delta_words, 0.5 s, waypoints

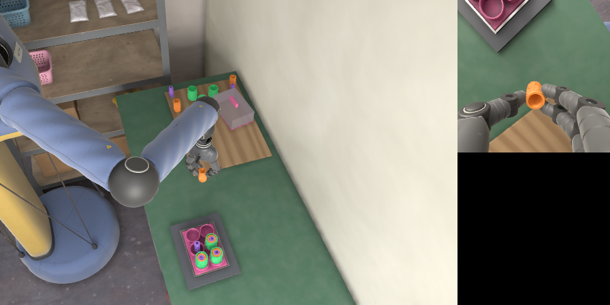R -27 1365 903, 0 100 0, -90 0 43, 20, tips 0 -22 176, 15 20 178, -15 20 178. Camera 2363, 4 81 59, 100 -5 0

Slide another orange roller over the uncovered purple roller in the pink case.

R left 7 up 23 near 199 tipaway 0 close 15t500521492i500483494m500484494
